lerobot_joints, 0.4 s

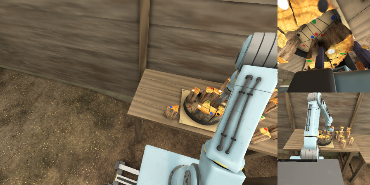R joints 1 38 -25 108 11 46 -23, 523 -164 143, 0 -1 -100, -49 -87 1, 65. Torso joints 532. Base. Camera 13 205 732, 59 17 -79, 27 -96 0
{"j1.pos": 1.4, "j2.pos": 37.8, "j3.pos": -24.9, "j4.pos": 107.8, "j5.pos": 11.2, "j6.pos": 45.9, "j7.pos": -22.8, "grip.pos": 90, "t1.pos": 531.7, "forward.pos": 0.0, "left.pos": 0.0, "turn_left.pos": 0.0}

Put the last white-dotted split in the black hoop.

{"j1.pos": 2.1, "j2.pos": 38.8, "j3.pos": -24.2, "j4.pos": 108.7, "j5.pos": 12.5, "j6.pos": 43.7, "j7.pos": -23.0, "grip.pos": 76, "t1.pos": 531.7, "forward.pos": 0.0, "left.pos": 0.1, "turn_left.pos": 0.0}
